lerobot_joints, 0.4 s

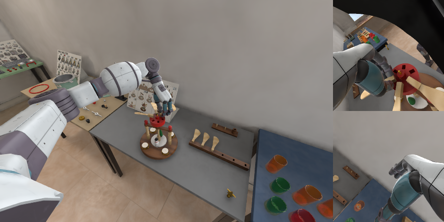R joints 1 113 15 120 91 -56 42, 560 -410 1331, 0 0 -100, 100 0 0, 119, tips 21 -14 152, 30 130 154, 6 130 155. L joints 72 44 -66 80 113 -93 -84, 642 223 1032, -9 -3 -100, 47 88 -7, 8, tips 21 -45 152, 34 -73 154, 9 -73 154. Torso joints 569. Base. Head 18 42. Camera 106 25 1555, 71 23 -67, 31 -95 0
{"right_j1.pos": 0.8, "right_j2.pos": 113.5, "right_j3.pos": 15.0, "right_j4.pos": 120.1, "right_j5.pos": 90.7, "right_j6.pos": -55.5, "right_j7.pos": 41.7, "right_grip.pos": 100, "right_thumb_x.pos": 21.3, "right_thumb_y.pos": -13.5, "right_thumb_z.pos": 151.9, "right_index_x.pos": 29.9, "right_index_y.pos": 129.6, "right_index_z.pos": 153.6, "right_middle_x.pos": 5.7, "right_middle_y.pos": 130.3, "right_middle_z.pos": 154.5, "left_j1.pos": 71.5, "left_j2.pos": 44.1, "left_j3.pos": -65.9, "left_j4.pos": 79.5, "left_j5.pos": 112.5, "left_j6.pos": -92.9, "left_j7.pos": -84.0, "left_grip.pos": 6, "left_thumb_x.pos": 21.3, "left_thumb_y.pos": -44.8, "left_thumb_z.pos": 152.2, "left_index_x.pos": 33.6, "left_index_y.pos": -72.7, "left_index_z.pos": 153.9, "left_middle_x.pos": 8.7, "left_middle_y.pos": -73.0, "left_middle_z.pos": 153.6, "t1.pos": 568.5, "forward.pos": 0.0, "left.pos": 0.0, "turn_left.pos": 0.0, "pan.pos": 18.0, "tilt.pos": 42.0}

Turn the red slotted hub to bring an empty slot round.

{"right_j1.pos": 1.0, "right_j2.pos": 113.4, "right_j3.pos": 15.0, "right_j4.pos": 120.1, "right_j5.pos": 90.7, "right_j6.pos": -55.6, "right_j7.pos": 41.7, "right_grip.pos": 100, "right_thumb_x.pos": 21.3, "right_thumb_y.pos": -13.4, "right_thumb_z.pos": 152.0, "right_index_x.pos": 30.0, "right_index_y.pos": 129.5, "right_index_z.pos": 153.6, "right_middle_x.pos": 5.7, "right_middle_y.pos": 130.2, "right_middle_z.pos": 154.5, "left_j1.pos": 70.2, "left_j2.pos": 48.1, "left_j3.pos": -65.4, "left_j4.pos": 82.9, "left_j5.pos": 112.8, "left_j6.pos": -84.3, "left_j7.pos": -74.3, "left_grip.pos": 0, "left_thumb_x.pos": 25.4, "left_thumb_y.pos": -74.3, "left_thumb_z.pos": 139.8, "left_index_x.pos": 31.0, "left_index_y.pos": -57.8, "left_index_z.pos": 148.1, "left_middle_x.pos": 7.8, "left_middle_y.pos": -59.5, "left_middle_z.pos": 147.0, "t1.pos": 568.3, "forward.pos": 0.0, "left.pos": 0.0, "turn_left.pos": 0.0, "pan.pos": 18.0, "tilt.pos": 42.0}
